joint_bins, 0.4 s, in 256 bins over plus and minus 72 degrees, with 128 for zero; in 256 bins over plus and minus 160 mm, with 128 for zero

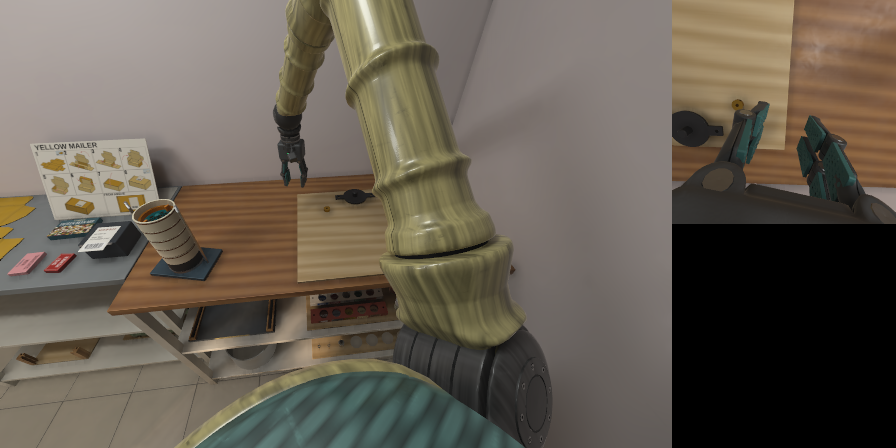R joints 140 16 -13 92 -4 -45 33, 770 -485 184, 0 1 -100, 78 63 1, 49. Torso joints 673. Base. Head -44 43. Camera 110 -58 677, 53 -51 -68, -69 -72 0

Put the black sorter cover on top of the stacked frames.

125 140 122 124 122 130 120 105 128 128 128 128 128 128
